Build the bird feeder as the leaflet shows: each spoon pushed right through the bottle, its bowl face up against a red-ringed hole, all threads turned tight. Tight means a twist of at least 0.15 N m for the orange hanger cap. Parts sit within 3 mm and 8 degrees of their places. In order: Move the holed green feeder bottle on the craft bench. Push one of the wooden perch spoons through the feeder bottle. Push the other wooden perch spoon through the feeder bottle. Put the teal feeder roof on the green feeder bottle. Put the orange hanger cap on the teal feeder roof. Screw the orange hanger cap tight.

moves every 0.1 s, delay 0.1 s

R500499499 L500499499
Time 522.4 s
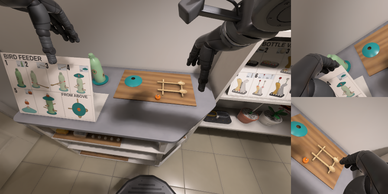C549 R538550318500600500503500600096t515488623i521606624m504606625r487607622l472604602e612520277 L447533324500600500497500400096t515512623i521394624m504394625r487393622l472396602e382519269

hold
Li501500500r500511501l500502501
Li502500500m501500500r500542494l502524507
Lm502500500r502564467l506554496
Li502500500r503552448l507562468
Lr502525453l504539454
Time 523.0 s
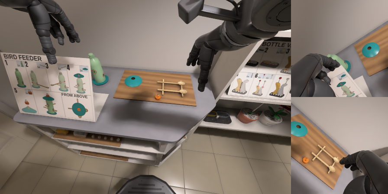C549 R538550318500600500503500600096t515488623i521606624m504606625r487607622l472604602e612520277 L447533324500600500497500400096t515512623i523395624m505394625r488435615l474421609e382519269

Lr501504475l501512464
Ll500500483
Lr500500498
Lr500499498l501500497
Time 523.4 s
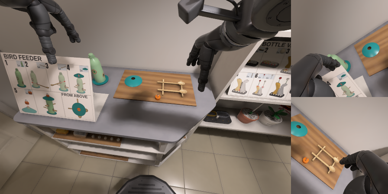C549 R538550318500600500503500600096t515488623i521606624m504606625r487607622l472604602e612520277 L447533324500600500497500400096t515512623i524395624m506394625r490460568l478461562e382519269

Ri501500500r500489501l500498501
Ri502500500m501500500r500458494l502476507 Lr500500499
Rm502500500r502436467l506446496
Rm502500500r503448447l507438468
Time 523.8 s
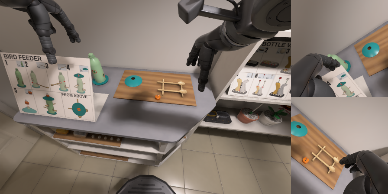C549 R538550318500600500503500600096t515488623i522605624m504606625r487579621l473591608e612520277 L447533324500600500497500400096t515512623i524395624m506394625r490460566l479461560e382519269

Ri501500500r502475456l504461454
Rl502488462
hold
Rr500501495l501500494 Li500502501
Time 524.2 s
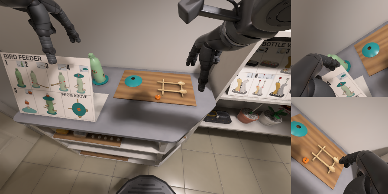C549 R538550318500600500503500600096t515488623i524605624m506606625r490540571l478539565e612520277 L447533324500600500497500400096t515512623i524395624m506394625r490460566l479461560e382519269

Rl500500498 L498500507t500494501i500509501m500506500
L494502519500502500500t500489501i500514501m500512500
L490505533500503500500t500489501i500512500m500512500
L487507543500504500500t500488500i500510499m500512500
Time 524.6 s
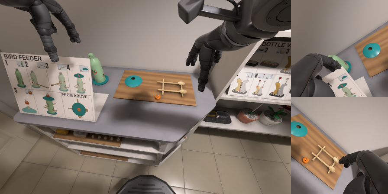C549 R538550318500600500503500600096t515488623i524605624m506606625r490540567l479539560e612520277 L446533328500600500496500400090t515507624i524404626m506399625r490460566l479461560e382520270

L485508547501504500500t500487500i500511500m500512500
L485507548501504500500t500487500i500512500m500512500e507506513
L485507548501503500500t500487500i500512500m500512500e509503513
L485506549501504500500t500489500i500505500m500511500
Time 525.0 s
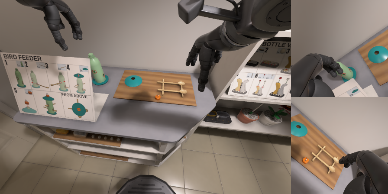C549 R538550318500600500503500600096t515488623i524605624m506606625r490540567l478539560e612520277 L440537346500600499491499400060t515491624i524418625m506415625r490460566l479461560e384523276

L485507549501504500500t500497500i500504500m500505500
R501499499 L485507549501504500500t500498500m500504500
L485507549501504501500
L486507548501504501500t500492499i500504499m500505499r500500498l500500498
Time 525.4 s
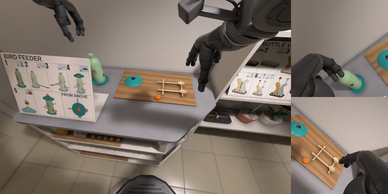C549 R538550317500600500503500600096t515488623i524605624m506606625r490540567l478539560e612520277 L433540367501600499485499401044t515483624i524425625m506424625r490460566l479461560e391525284

L487507546501503500500t500499500i500501500m500501500r500499500l500500499
L487507544502503500500t500493499i500504500m500503499r500500499
L488511541502503500500t500502500i500498500m501498500r500500501l500500501
L490519535501503500500
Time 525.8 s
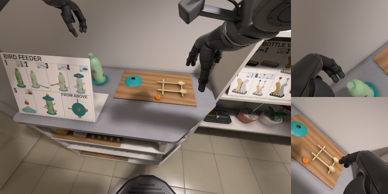C549 R538550317500600500503500600096t515488623i524605624m506606625r490540567l478539560e613520276 L427544386500600499480499402037t515479624i524427625m506427625r490460565l479461559e404526294

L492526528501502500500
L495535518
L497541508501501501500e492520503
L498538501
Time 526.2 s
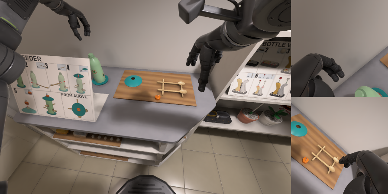C549 R538550317500600500503500600096t515488623i524605624m506606625r490540567l478539560e612520276 L424555399501600500477500403040t515480624i524426625m507426625r490460566l478461560e416530302

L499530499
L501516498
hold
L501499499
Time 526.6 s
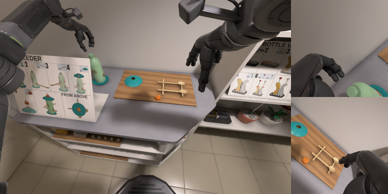C549 R538550317500600500503500600096t515488623i524605624m506606625r490540567l478539560e613520276 L423568399500600500476500403040t515481624i524425625m507426625r490460566l478461560e411537301

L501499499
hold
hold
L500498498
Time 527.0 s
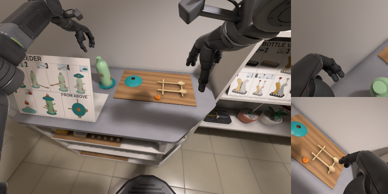C549 R538550317500600500503500600096t515488623i524605624m506606625r490540567l478539560e612520276 L423568399500600500476500403040t515481624i524425625m507426625r490460566l478461560e410537301

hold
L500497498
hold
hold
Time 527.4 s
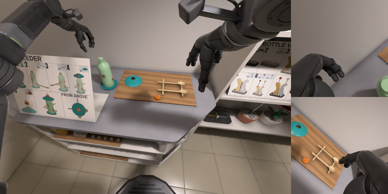C549 R538550317500600500503500600096t515488623i524605624m506606625r490540567l478539560e613520276 L423568399500600500476500403040t515481624i524425625m507426625r490460566l478461560e410537301

hold
L511500491
L523500484
L532500478
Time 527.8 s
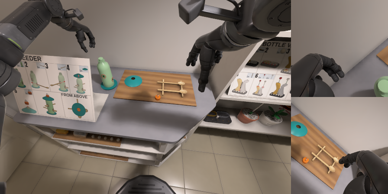C549 R538550317500600500503500600096t515488623i524605624m506606625r490540567l478539560e612520276 L426568397500600500476500403040t515481624i524425625m507426625r490460566l478461560e408537300

L534501476
L530506479e488500492
L522510485e493499495
L512512492e496502497
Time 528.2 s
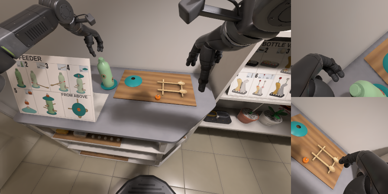C549 R538550317500600500503500600096t515488623i524605624m506606625r490540567l478539560e612520276 L439571389499600500476500403040t515481624i524425625m507426625r490460566l478461560e400537295

L505513496e498506500
L500513499
L500511499
L500506499
